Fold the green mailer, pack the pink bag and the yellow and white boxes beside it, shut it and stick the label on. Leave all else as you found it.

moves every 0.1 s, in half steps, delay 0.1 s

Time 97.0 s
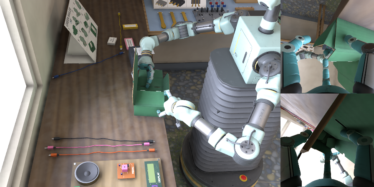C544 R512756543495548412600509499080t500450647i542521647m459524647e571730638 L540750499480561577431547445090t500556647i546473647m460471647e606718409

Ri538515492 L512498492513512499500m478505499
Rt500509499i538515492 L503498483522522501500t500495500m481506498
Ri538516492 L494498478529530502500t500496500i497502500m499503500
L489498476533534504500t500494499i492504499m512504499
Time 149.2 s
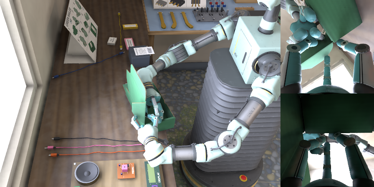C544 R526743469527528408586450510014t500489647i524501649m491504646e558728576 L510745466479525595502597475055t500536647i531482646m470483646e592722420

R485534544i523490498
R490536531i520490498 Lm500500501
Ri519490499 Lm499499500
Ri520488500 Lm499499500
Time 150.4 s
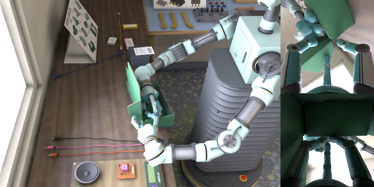C544 R524746475527527408586450510007t500490647i513506648m491505646e558729579 L510745466479525595502597475055t500536647i531482646m470483646e592722420

Lm497498501
Ri512488500
hold
Ri512488499
R496502506t500494500i517491499m495503501 L507494488t500495500i496503500m504502500
R498480505i518492499m495503500 L519484456m505503500
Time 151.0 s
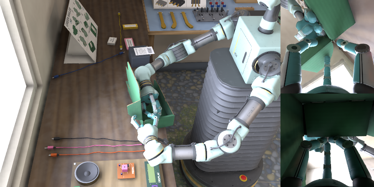C544 R524746475527527408586450510006t500490647i511505648m491505646e558729580 L510745466479525595502597475056t500535647i531482646m468482647e592722420

R495468518501504502500i518493499 L533474425498500501500t500496500i496502500m505503499
R492470539501508502500i515494500m498501500 L546468410494500501500t500495499i494503499m507504498
R490486555501510502500i509499500 L555468424483500501500t500499500i499501500m502501500
R491506553501510502500i503502501 L562472458465500501500
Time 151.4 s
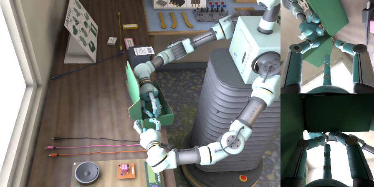C544 R523743478524528407586450507022t500484647i526498646m487508646e557729586 L515742454479527594502596473042t500529646i525485646m475486646e597717414

R495522542i500503501 L566478491448502502500
R496528529500504500500i498502501 L571482511435502502500
Ri499500501 L577484524424502502500
Ri502499501 L582486534417500501500
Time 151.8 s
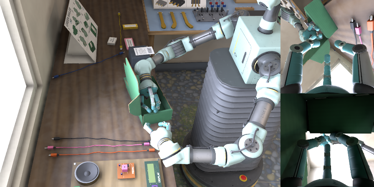C544 R522745484521528406587451504017t500484647i518505646m486508647e558732591 L526739451480553582501584446044t500530646i526485646m474485647e610707403

R499506507i504498501 L583492556408502501500
Ri504498501 L580496577403502501500
L567504606403502501500
L550512627407502504500
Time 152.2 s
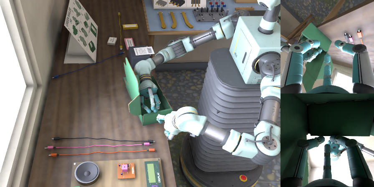C544 R521746485520528406587450504016t500484647i515507646m486508647e559732591 L540740459480588544499544410044t500530646i526485646m474485647e611698401

L537518641411500504500
Ri504498501 L529520639418500505500
L520512599443500505500
Rt500499499 L513504551
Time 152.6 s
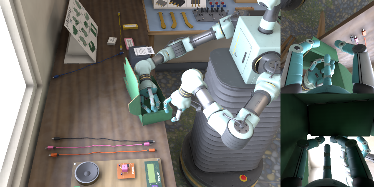C544 R521746485520528406587450504016t500485647i514508647m486508647e559732591 L546744480478597496498495400044t500530646i526485646m474485647e582692420

L507498514
hold
hold
Rt500499501
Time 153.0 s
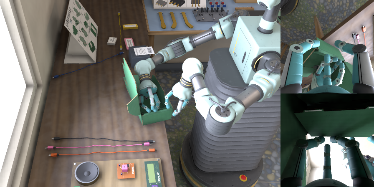C544 R521746485520528406587451504015t500484646i514508647m486508647e559732591 L548744483477597488498487401044t500530646i526485646m474485647e579691423

hold
R502484504t500488501i514502501m492505500 Lt500509500i507495500m493496500
R504450503t500478500i523508500m484509500 Lt500517500i514491500m485491500
R506424517t500473499i533514498m479512500e485476520 Lt500516500i514491500m485491500
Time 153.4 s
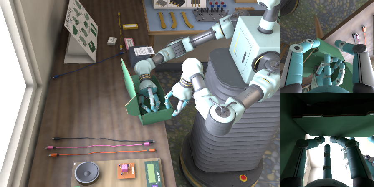C544 R521745485520528406587450504025t500479646i518509647m483510647e558731592 L547744483477597488498487401052t500535647i529483647m471483647e579691423

R509412542t500475499i530517497m478512500
R508428578499498503500t500486500i512510499 L500496504508504503500
R504448613500496504500t500495501i500504501 L494498507521514508500i502499500
R499468635500492509500i494500502m497502500 L489500510536524512500
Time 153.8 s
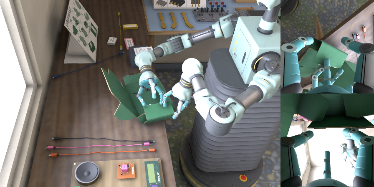C544 R522733493520529406587451504082t500451646i547524645m460523647e556727602 L547744484477597491497490401079t500547647i541476646m459476647e581692421

R490480644501490517500 L486502509543530513500
R479486644502488528500 L486500509546532514500
R470490644504486538500i499500500 L486500507546532514500
R464494645505486544500 L485500509547530516500
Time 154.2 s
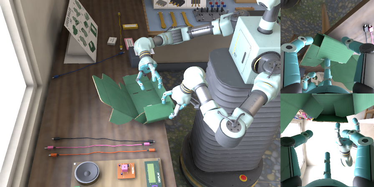C544 R520730517522532408592461508080t500452647i542524647m459524647e558723620 L544745486471594519480513403080t500548647i541476646m458476647e594702412

R459494645507484548500 L485502509547530516500
R459496643507484548500 L485502509547530516500
R459496643507484548500 L484502508545530516500
R449510627506486546500 L486500507537524514500
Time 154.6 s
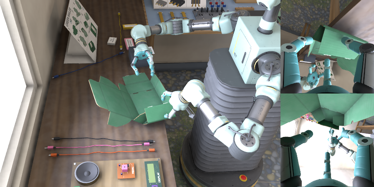C544 R513729541519542411598487515080t500452647i542524647m459524647e561715633 L542745488470582549461536415080t500548647i541476646m458476647e605709406

R432530600503488540500 L489500505524516509500
R422552561503490530500
R425560519
R431562490502498508500 Lt500501500
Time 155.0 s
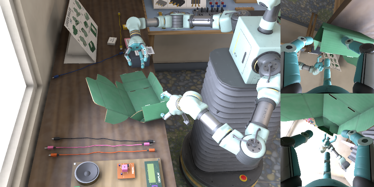C544 R501735558516547413597507522080t500452647i542524647m459524647e558711630 L540745489471573562452545425080t500548647i541476646m458476647e608712406

R446552479
R466534485
hold
hold
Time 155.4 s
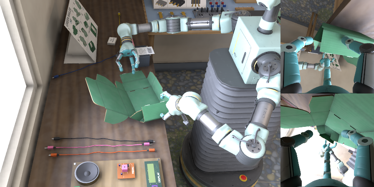C544 R492744555516548414597509522080t500452647i542524647m459524647e553709617 L540745489471573562452545425080t500548646i541476646m458476647e608712406

L504496503
hold
hold
hold
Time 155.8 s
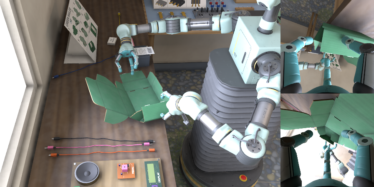C544 R492744555515548414597509522080t500452647i542524647m459524647e553709617 L540745489472573562452545425080t500548646i541476646m458476647e608712405

R506496499
R509496500 L504496498
hold
hold
hold
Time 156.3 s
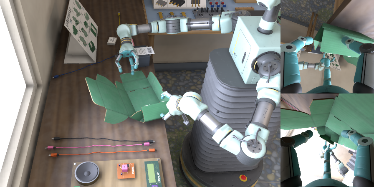C544 R492744555515548414597509522080t500452647i542524647m459524647e553710618 L540745489471573562452545425080t500548646i541476646m458476647e609712405

L501498502
hold
L501496502t500497500i498501500m502501500
L503464501t500489500i491506500m509506500
L502426499497500499500t500488500i490506500m510506500
R504496500 L484414514482506495500t500488500i490506500m511506500
L463430535462514489500t500489500i490506500m511506500
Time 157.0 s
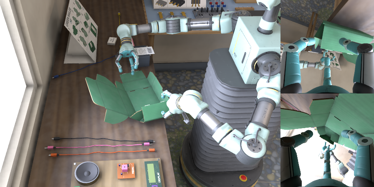C544 R492744555515548414597509522080t500452647i542524647m459524647e553710618 L540738489472574561452545424061t500538647i534481647m466481647e605708406

L443462558443522482500t500495499i494504499m507504498
L431486570433524479500t500499500i499501500m502501500
L428502573427526477500t500497499i497502499m504502499
L430512572427526477500t500488497i485508495m515508495
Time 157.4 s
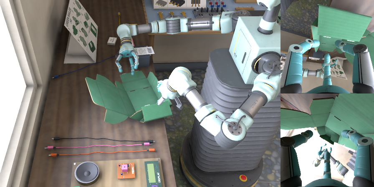C544 R492744555515548414597509522080t500452647i542524647m459524647e553710617 L530733497486591538446525420046t500531646i527485646m474485646e578694425

L437536565436522481500t500499500i499500500m501501500
L448566555449516486500t500493498i490505497m510506497
L465594538468510493500t500504502i505497503m494497503
L479610525483506497500i504498502m495497502
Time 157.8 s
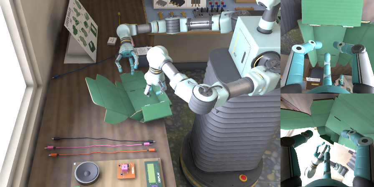C544 R492744555515548414597509522080t500452647i542524647m459524647e553710618 L520741507500600504437503422028t500524645i519489644m482490644e562686450

L489614514
L493612510
L498592505
L502568504
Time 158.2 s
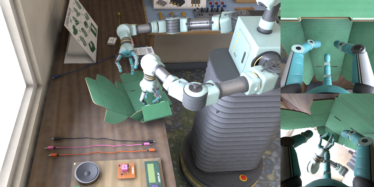C544 R492744555515548414597509522080t500452647i542524647m459524647e553710618 L518760509501600499436500423039t500528647i524486646m476486647e561697455

R502490495499512483500 L508538494501502502500
R499480487496528464500 L516518482501506502500
R493474481495540447500 L524514467500512500500
R492472477494544441500 L532514454499516498500
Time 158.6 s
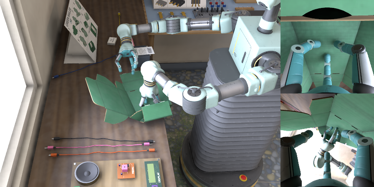C544 R491742554513545412599498513080t500452647i542524647m459524647e554711619 L518765509499600500434500425040t500527646i522486646m474486646e562699452

R491474471494546439500 L538514445498518496500i503500501
R492480468493546437500 L541514441498520496500t500502501m503500501
R492490464493546437500 L541514441498520496500i504499502
R492498460493546437500 L542514443498520496500i505499502m504500501
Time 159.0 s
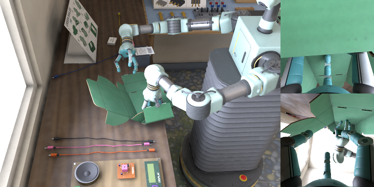C544 R489739550504539408592463488080t500452647i542524647m459524647e556715622 L523765502499600501427500432039t500527646i522487646m473486646e566698443

R492506455493548437500 L538514449496518497500
R492508455494546439500 L534514455496516497500t500502501m505499501
R496506467496536453500 L527514468i505499502
R500502480 Lm504498500
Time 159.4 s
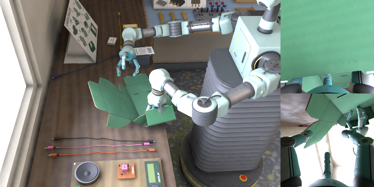C544 R487740543492536407567433468080t500452647i542524647m459524647e558720622 L528765494499600501420500440038t500528647i523487646m476487647e569697437

L512516488t500502500i506498502
hold
Li506497502m499499501
hold
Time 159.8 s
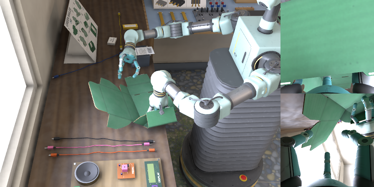C544 R487740541489536407560428465080t500452647i542524647m459524647e558721623 L529765493500600500419500441037t500528646i523488646m479486646e570697436

L506514495t500502501i507496503m498499502
R501498497 Lm497499502
R498498496 Li508495503
Lm496498502
Lm495498502
Li508494503
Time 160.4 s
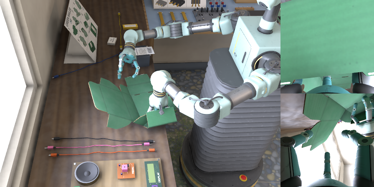C544 R486740541489536407560428465080t500452647i542524647m459524647e558720622 L529765493500600500419500441037t500528646i523487646m479486646e570697436

Li509494503m494499502
L507514497499500498500m493499502
hold
R491502491504504498500 Li510494503m492499502
R465512472512512497500 Li510493503
R440522451520518495500 Lm491498502
R428526436522520494500 Lt500502501m492498502
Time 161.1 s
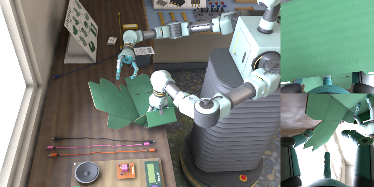C544 R481742538485541410557429459080t500452647i542524647m459524647e555718617 L529765493500600500419500441040t500528647i525486646m477486646e570697436

R438520428518518496500 Li509494503
R465506426506510499500
R496488435496496506500 Li508495503
R526468466489478518500 Lm494499502
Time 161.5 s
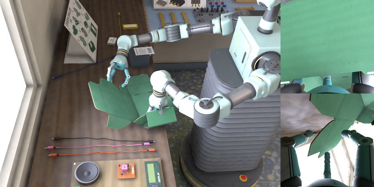C544 R473744526480546413554431451080t500452647i542524647m459524647e551714601 L529765493500600500419500441042t500528647i525485646m475485646e570697436

R545454497488462532500 Li507496503
R556456520487450543500
R559464532487442548500 Lm495500502
R561474536486440551500 Lt500502501
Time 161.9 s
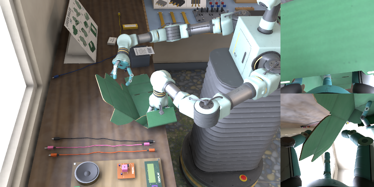C544 R481738527495537407577443473080t500452647i542524647m459524647e551714604 L529765493500600500419500441042t500528647i525485646m475486646e570697436

R562478539488440550500t500501500
R572482537492440548500 Li506496503
R577490532495444542500 Lm496500502
R575510523499450536500 Li506497503
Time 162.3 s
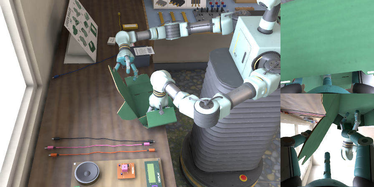C544 R493735533517534407594466505080t500452647i542524647m459524647e551711606 L529765493500600500419500441042t500528647i525485647m475486647e570697436

R566532509500458533500
R557548493503470534500
R546558481504480536500 Lt500501500
R537560470507494539500e523556525 Li505497503
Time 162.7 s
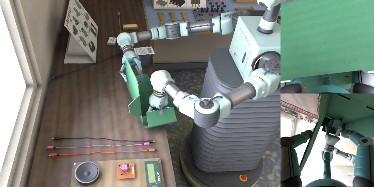C544 R502742533528539412596486524080t500451647i542524647m459524647e552714609 L529765493500600500419500441042t500529647i525486647m475486647e570697436

R528560465506502537500e526558523
R522556466505506535500t500503500 Lm496499502
R518554472503506530500 Lt500499500
R511548482502504519500 Lm497499501
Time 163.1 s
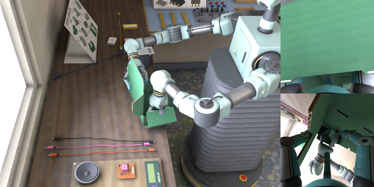C544 R506752528518547414597505523081t500451647i542524647m459524647e557723614 L529765493501600500419500441042t500529647i525486647m475486647e570697436

R508542489 Li505497502
R504540494t500504499
R503536496 Lm498499501
hold
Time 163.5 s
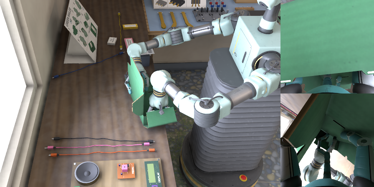C544 R506758527515548414597509522075t500451646i533523646m459524647e558726613 L529765493500600500419500441041t500528647i525486647m475486647e570697436

R503526496i510501500 Lt500500499m498499501
R505520496498502501500t500504500i514503501 Li504497502
Ri517504501
R505518496i520505501
